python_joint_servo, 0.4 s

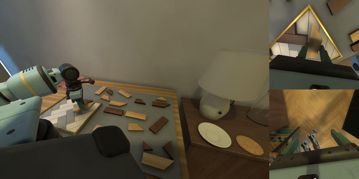R joints 147 96 -94 139 -74 108 -100, 286 -401 148, 1 -1 -100, -57 -82 0, 110. L joints 122 132 -86 124 91 -95 -19, 169 593 72, 1 1 -100, -19 -98 -1, 38. Torso joints 385. Base. Head 55 32. Camera 173 73 450, 49 70 -53, 82 -57 0
right.servo_j([2.568, 1.683, -1.632, 2.431, -1.283, 1.890, -1.739])
right.gripper.move(0.110)
left.servo_j([2.122, 2.298, -1.509, 2.163, 1.590, -1.667, -0.329])
left.gripper.move(0.038)
torso.move(0.385)
base.move(0.000, 0.000, 0.000)
head.move(0.961, 0.559)

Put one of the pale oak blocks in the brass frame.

right.servo_j([2.574, 1.681, -1.626, 2.429, -1.275, 1.896, -1.737])
left.servo_j([2.119, 2.337, -1.512, 2.261, 1.608, -1.660, -0.167])
left.gripper.move(0.028)
torso.move(0.383)
head.move(0.959, 0.559)
